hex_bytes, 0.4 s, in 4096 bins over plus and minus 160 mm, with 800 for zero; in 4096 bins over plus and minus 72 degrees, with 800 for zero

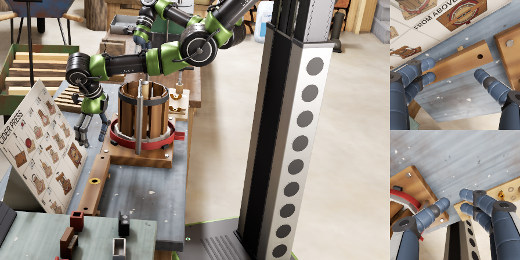R -150 703 1956, 0 100 0, 38 0 93, 14, tips 0 -16 145, 12 15 147, -12 15 147. L -249 775 1444, -3 99 -16, 57 15 81, 56, tips 0 37 145, 12 -36 147, -12 -36 147. Base. Camera 905, 4 44 90, 100 -8 0

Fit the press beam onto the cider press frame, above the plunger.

7FE7FD7FE800800800E478008008008008008008008008006FF6868957CA73735F8DB800800800800800800800800800800800800
